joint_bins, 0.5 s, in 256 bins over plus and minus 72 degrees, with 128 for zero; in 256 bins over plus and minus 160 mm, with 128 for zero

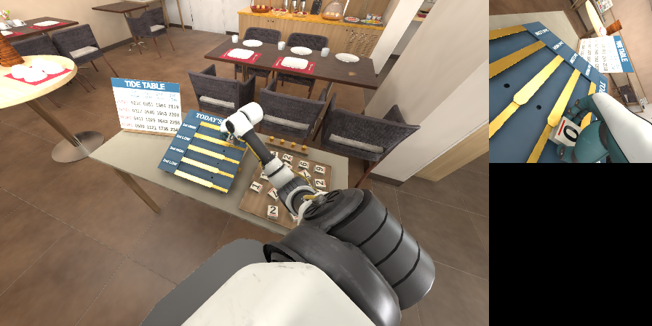R joints 21 29 99 31 -77 -30, 544 -388 131, 15 -29 -95, 88 48 0, 34, tips 15 20 124, 24 70 125, 6 70 125, -10 42 56, -22 42 51. Torso joints 359. Base. Head -40 50. Camera 63 -54 674, 47 -41 -78, -64 -77 2

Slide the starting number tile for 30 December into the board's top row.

133 122 123 123 127 125 53 128 128 128 128 128 128 128 128 128 128 128 128 128 128 128 128 128 128 128 128 128
